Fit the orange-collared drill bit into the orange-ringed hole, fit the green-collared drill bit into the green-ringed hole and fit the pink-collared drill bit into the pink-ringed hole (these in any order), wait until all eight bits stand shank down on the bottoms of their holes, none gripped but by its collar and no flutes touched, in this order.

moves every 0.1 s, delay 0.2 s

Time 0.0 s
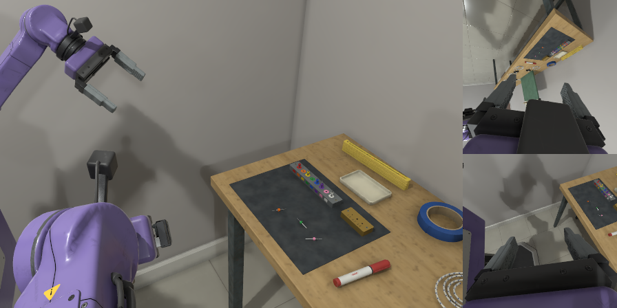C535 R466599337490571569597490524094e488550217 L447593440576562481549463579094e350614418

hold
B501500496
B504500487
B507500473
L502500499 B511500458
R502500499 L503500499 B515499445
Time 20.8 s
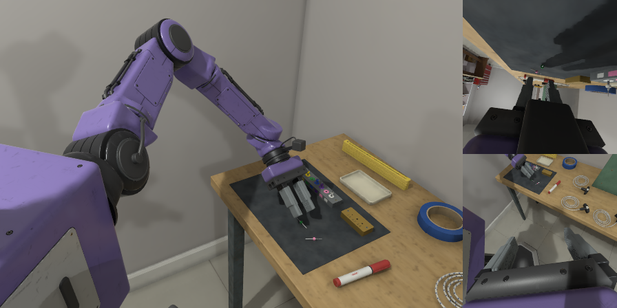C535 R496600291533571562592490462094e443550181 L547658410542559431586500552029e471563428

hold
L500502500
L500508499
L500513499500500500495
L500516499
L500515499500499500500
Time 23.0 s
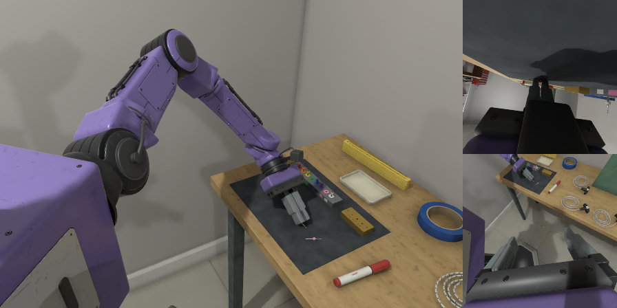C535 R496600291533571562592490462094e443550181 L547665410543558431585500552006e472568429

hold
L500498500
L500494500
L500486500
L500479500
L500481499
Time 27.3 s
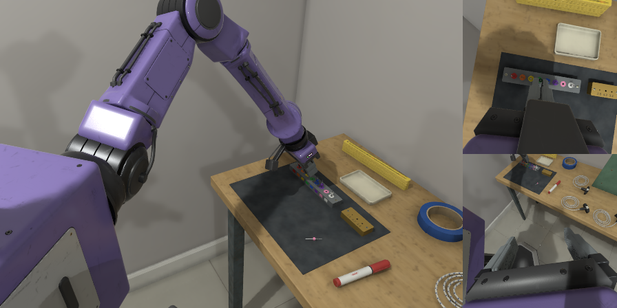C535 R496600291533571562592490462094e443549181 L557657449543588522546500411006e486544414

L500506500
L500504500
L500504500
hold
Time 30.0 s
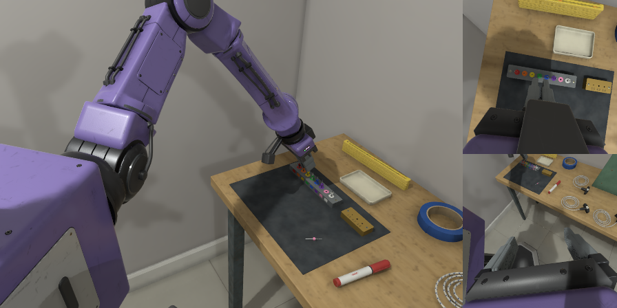C535 R496599291533571562592490462094e443549181 L555650448543587522546500411009e482539412

hold
hold
L497495490500502505503
L495492478499504510509
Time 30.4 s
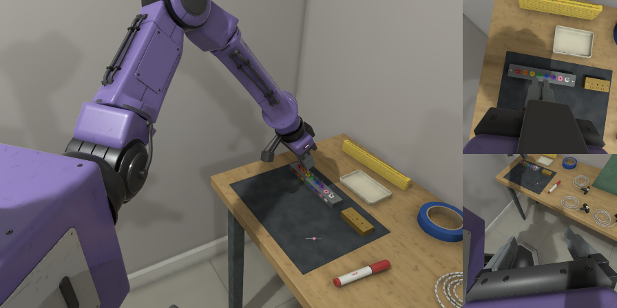C535 R496600291533571562592490462094e443549181 L554649448543588522546500411009e480538412

L493492458497507518500
L491496443495508525506
L490500434494510530500
L490504435494510531500
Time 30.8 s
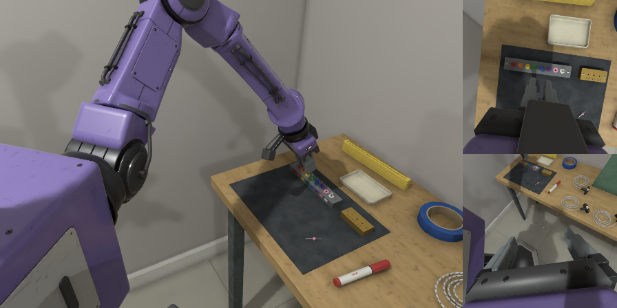C535 R496599291533571562592490462094e443549181 L553647440533592519541504409024e480536410

L493504453496508523500e515509500
L496503474e501515513
L498501491e487520524
L499500498499500501500e480524529
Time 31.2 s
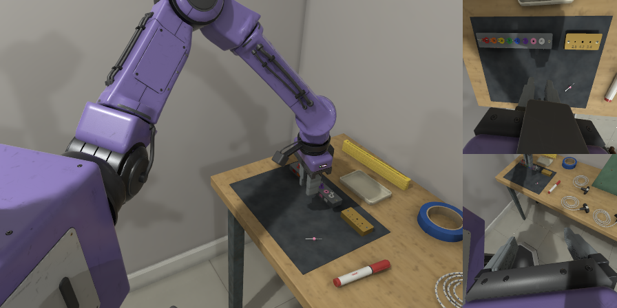C535 R497600291533571562592490462094e443549181 L550648421505599512530510405024e486536407

Le479527529
Le480529528
Le481530526
Le483531523
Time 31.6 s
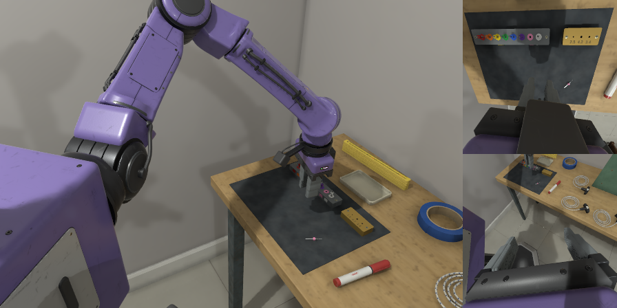C535 R496599291533571562592490462094e443550181 L549648420503599511529510405024e481543415

Le484531520
L500500500e486533518
Le487530515
Le489530513
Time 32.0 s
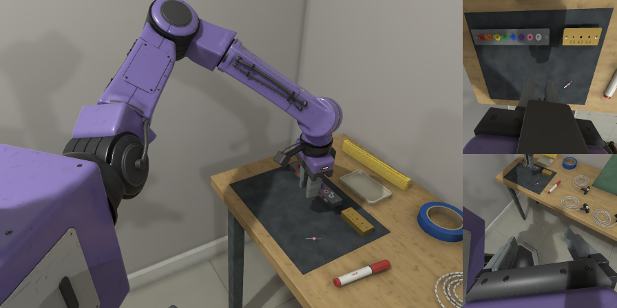C535 R496600291533571562592490462094e443549181 L549648420503599511529510405024e475553423

Le490528511
Le492527509
Le492526508
Le494523506
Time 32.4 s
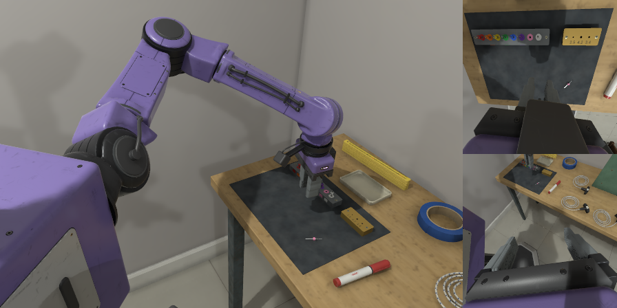C535 R496599291533571562592490462094e443550181 L550648420503599511529510405024e471562428

Le495522505
Le496520504
Le495521504
L499500498500500501504e497520503
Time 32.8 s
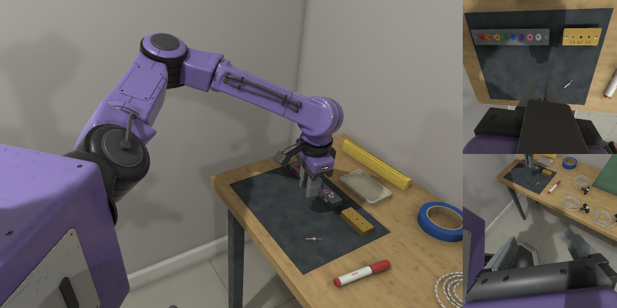C535 R496600291533571562592490462094e443550181 L550648420503599511529510405024e469570430

L497503483498503509500e512520500
L494506467496507519500
L493509456495510528500
L493510454495511532500
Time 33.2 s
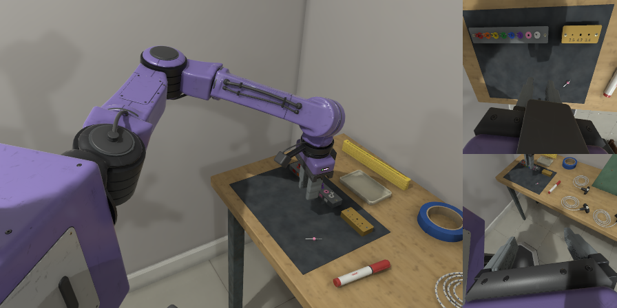C535 R496599291533571562592490462094e443549181 L549648418499599510528510404028e468577431

L494511459494511533500
L494511466494511533503
L496511474494511533500
L499511481494512533500
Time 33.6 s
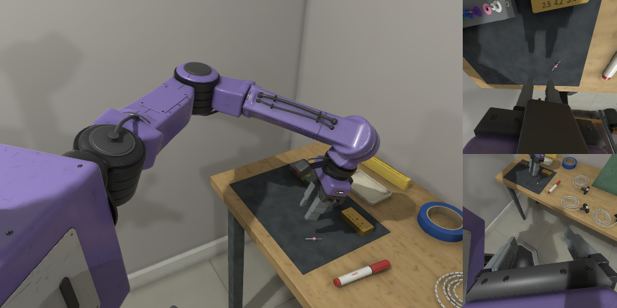C535 R496600291533571562592490462094e443549181 L547652404466594507512511401028e484584427

L503512489494512532500
L506512496494512531500
L508510501495510526500
L509506504497507520500
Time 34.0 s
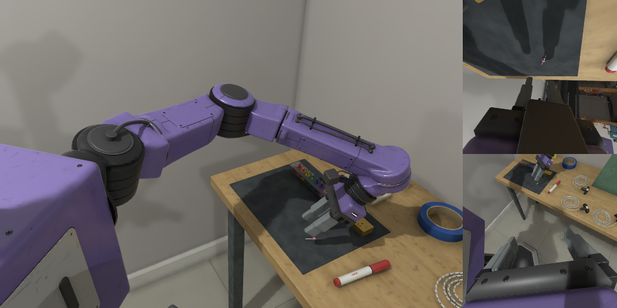C535 R496599291533571562592490462094e443549181 L546656398435575507496506400031e502591416

L507502505498504512500
L504499504
hold
hold
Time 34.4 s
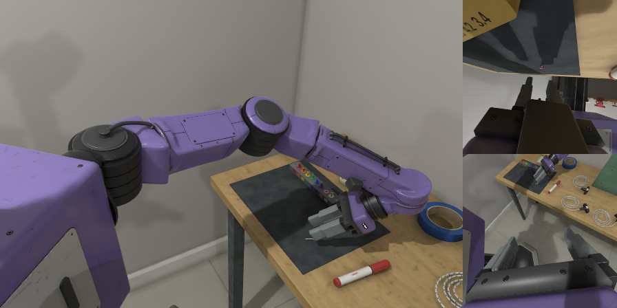C535 R497600291533571562592490462094e443549181 L549658399420559510487500401031e516591401

hold
hold
L500505499501500500497
L500510500
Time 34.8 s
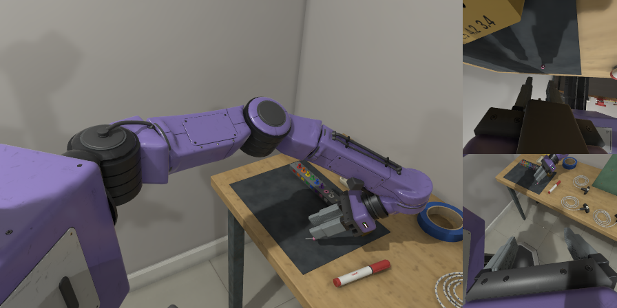C535 R496600291533571562592490462094e443549181 L549658399420559510487500401031e517591400

L500515500500500500496e502508494
L500516500e504508493
L500515500
L500511500
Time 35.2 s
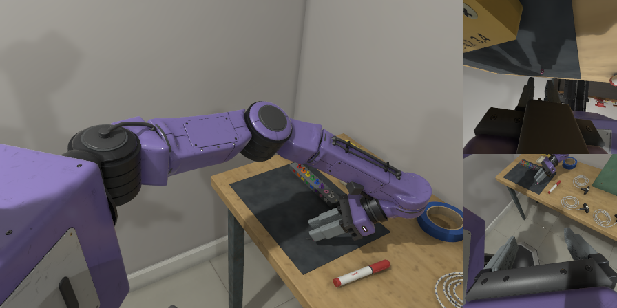C535 R496600291533571562592490462094e443549181 L549661399419558510487500401024e517593399

L500507500
L500505500
hold
hold
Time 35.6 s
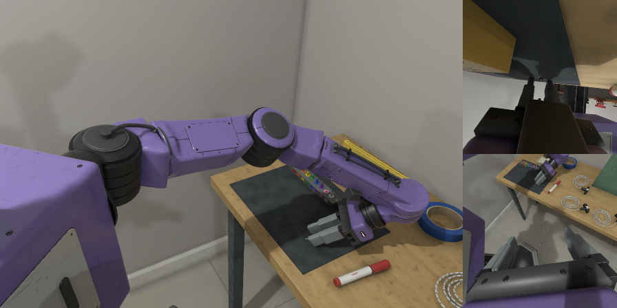C535 R496600291533571562592490462094e443549181 L549664399419558510487500401024e518595397

hold
hold
L500501500500500500489e501496499
L500501500500500500476e502495498
hold
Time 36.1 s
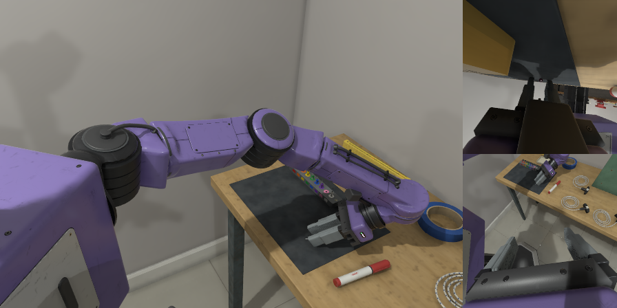C535 R496599291533571562592490462094e443549181 L549665399419558511487500401024e518595396

hold
hold
L500500500
L500498500
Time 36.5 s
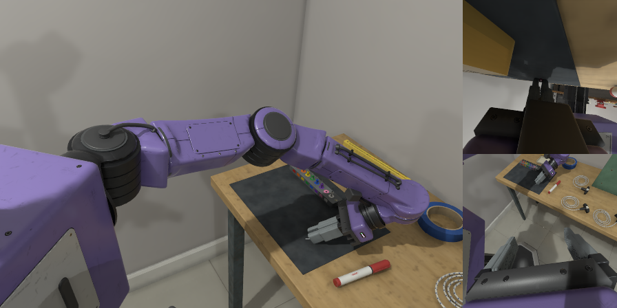C535 R496600291533571562592490462094e443550181 L549665399419558511487500401006e519594396

L500494500
L500486500
L500479499e498480505
L500482500e500483503
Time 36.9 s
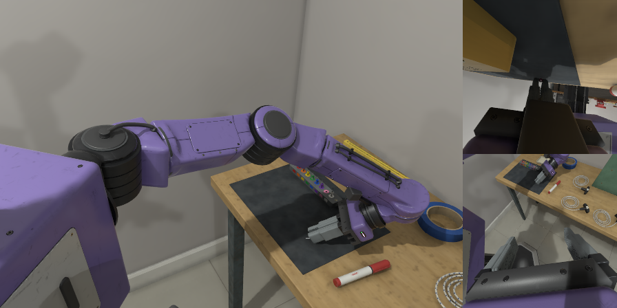C535 R496600291533571562592490462094e443550181 L549664399419558511487500401006e519593396

L500489500500499500500e501487500
Le500497500
hold
hold
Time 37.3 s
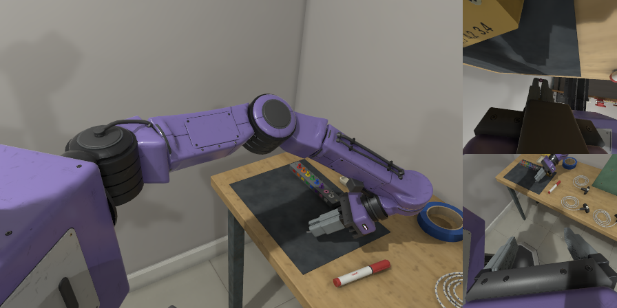C535 R496599291533571562592490462094e443550181 L549659399420559510487500401006e519588398

hold
hold
L498497499501499495500e494490511
L497494500502497489500
L496490503504494481500
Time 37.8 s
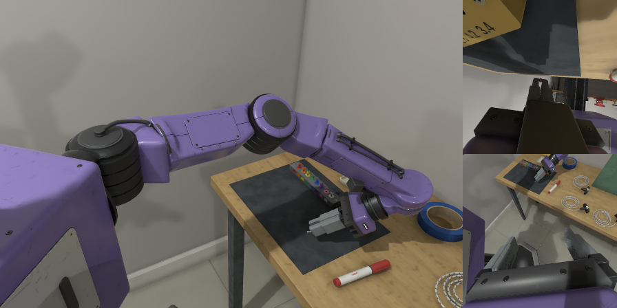C535 R496599291533571562592490462094e443549181 L549658399420559510488500401006e519588398

L497487508505491474500
L501486514505489470500
L505487520505489468500
L509488527505489468500
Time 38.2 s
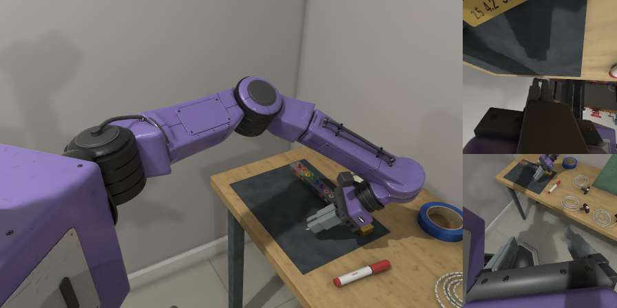C535 R496600291533571562592490462094e443549181 L548656400430571509493505400006e511583408

L511490532506489468500
L514492536506489469500
L516495539506489469500
L518497541506490469500
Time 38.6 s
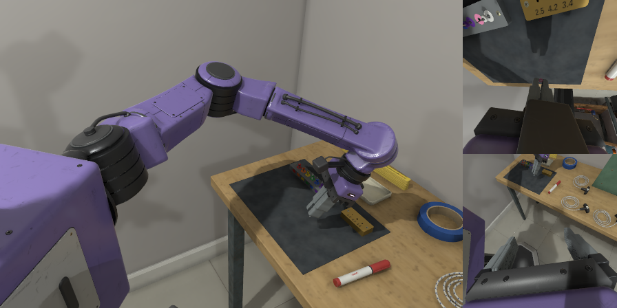C535 R496600291533571562592490462094e443549181 L550652407459591506509511401006e493582422

L518500542506490468500
L519502541506490468500
L518506539506489468500
L518509535507489468500
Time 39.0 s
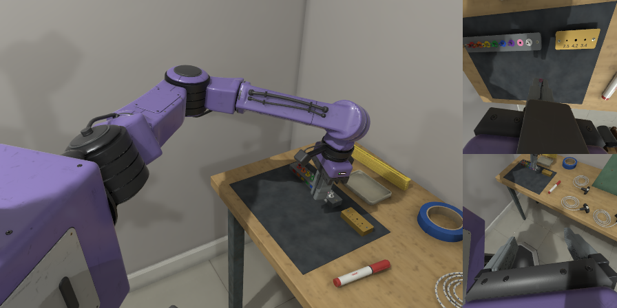C535 R496600291533571562592490462094e443549181 L556651420492599509525511404006e478586429

L516513530507489468500
L512513522506491473500
L508511514504494479500
L504507507502497487500
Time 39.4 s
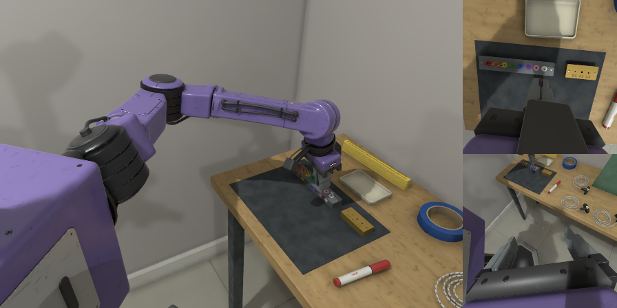C535 R496599291533571562592490462094e443549181 L562653432526595517540505408006e465592431

hold
hold
hold
hold
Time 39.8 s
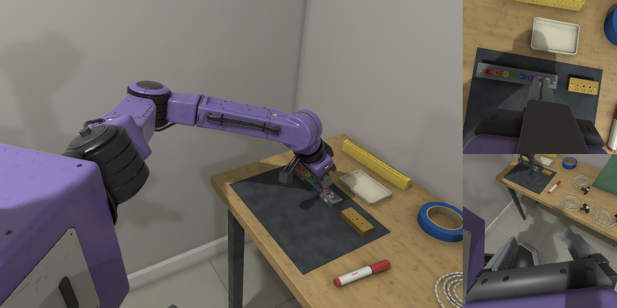C535 R496599291533571562592490462094e443549181 L564656436543588522545500411006e458595431

L500503500
L500507501
L500509501
L500510501
L500508500
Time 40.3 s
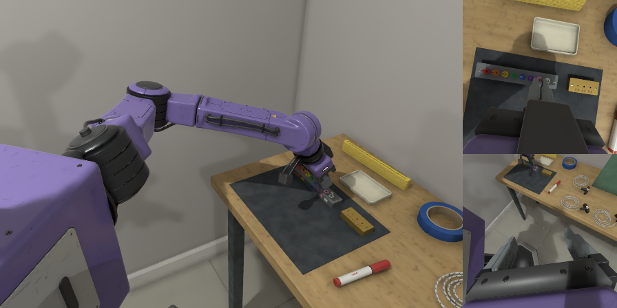C535 R496599291533571562592490462094e443549181 L564657436543588522545500411006e458596431

L500507500
L500504500
L500504500
hold
